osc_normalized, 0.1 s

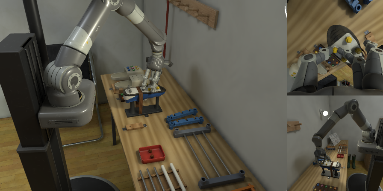R 498 396 190, 0 0 -100, -54 -84 0, 11, tips 0 -19 175, 30 95 176, 0 16 178, -30 94 176. Base. Camera 306 -910 937, 8 84 -54, 100 -8 2

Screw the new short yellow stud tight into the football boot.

[-0.002, -0.001, 0.005, -0.001, 0.000, 0.030, 0.81, 0.000, -0.011, 0.001, 0.000, 0.000, 0.000, 0.000, 0.009, 0.001, 0.000, 0.000, 0.000, 0.000, 0.000, 0.000]
